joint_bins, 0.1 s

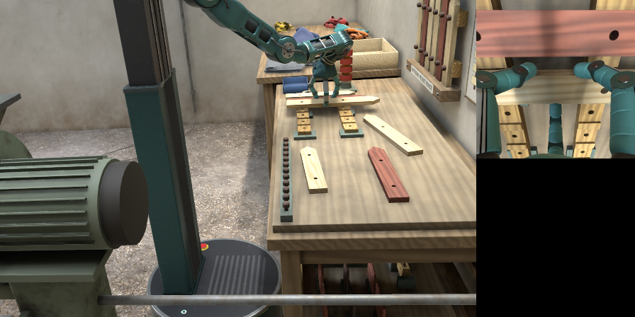R joints -35 44 49 41 -106 70, 455 357 839, 2 9 -100, 87 -49 -3, 60, tips 0 -35 152, 30 17 152, -38 22 153. Torso joints 673. Base. Camera 347 -1400 1401, -13 90 -42, 99 11 -9

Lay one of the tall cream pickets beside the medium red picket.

128 127 128 128 129 126 78 128 128 128 128 128 128 128 128 128 128 128 128 128
